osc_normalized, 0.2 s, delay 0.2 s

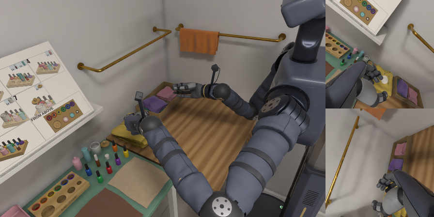R 526 -1 318, 88 47 3, 44 -80 -40, 34, tips 15 23 124, 21 71 125, 4 72 126, -12 72 121, -27 74 110. L 563 244 321, 24 -90 -37, -89 -36 29, 31, tips 15 -24 124, 21 -69 125, 4 -70 125, -13 -70 121, -28 -72 109. Base. Camera 99 824 858, 43 -70 -58, -88 -47 -8

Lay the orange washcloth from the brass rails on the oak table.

[0.000, 0.000, 0.000, 0.000, 0.000, 0.000, 0.29, 0.000, 0.000, 0.000, 0.000, 0.000, 0.000, 0.000, 0.000, 0.000, 0.000, 0.000, 0.000, 0.000, 0.000, 0.000, 0.000, 0.000, 0.000, 0.000, 0.000, 0.000, 0.36, 0.000, 0.000, 0.000, 0.000, 0.000, 0.000, 0.000, 0.000, 0.000, 0.000, 0.000, 0.000, 0.000, 0.000, 0.000, 0.000, 0.000, -0.036]
